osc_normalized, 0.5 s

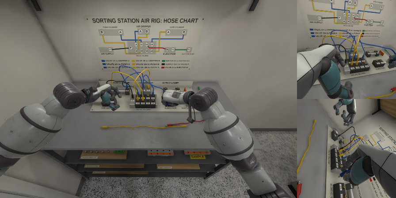R 608 -119 146, 50 0 -87, 43 87 25, 0, tips 18 48 153, 36 70 156, 9 61 152. L 574 164 189, 4 -59 -81, -100 -4 -2, 35, tips 23 -20 140, 23 -96 142, 9 -54 93. Base. Head 0 45. Camera 116 0 666, 71 0 -71, 0 -100 0

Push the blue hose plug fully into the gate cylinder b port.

[0.394, -0.506, 0.015, 0.053, 0.144, -0.366, 1.00, 0.000, 0.000, 0.000, 0.000, 0.000, 0.000, 0.000, 0.000, 0.000, -0.223, -0.142, -0.344, 0.429, 0.031, 0.281, 0.41, 0.000, 0.000, 0.000, 0.000, 0.000, 0.000, 0.000, 0.000, 0.000, 0.000, 0.000, 0.000, 0.000, 0.000]
